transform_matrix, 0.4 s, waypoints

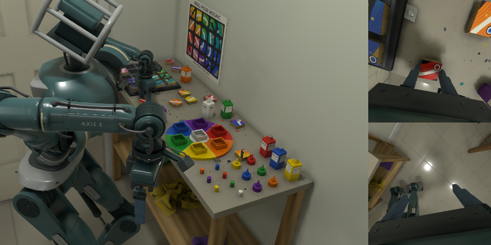R 361 -411 301, 0 0 -100, 0 -100 0, 110. L 117 516 23, -1 1 -100, 71 -71 -1, 47. Base. Camera 513 -1056 923, -11 84 -53, 98 17 7
right matrix: 1.000 0.000 0.000 0.361 0.000 -1.000 0.000 -0.411 0.000 0.000 -1.000 0.301; gripper: 0.110
left matrix: 0.705 0.709 -0.008 0.117 0.709 -0.705 0.005 0.516 -0.002 -0.009 -1.000 0.023; gripper: 0.047
base: 0.000 0.000 0.000

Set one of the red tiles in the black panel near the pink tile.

left matrix: 0.863 0.505 -0.004 0.105 0.505 -0.863 0.008 0.543 0.001 -0.009 -1.000 0.065; gripper: 0.039
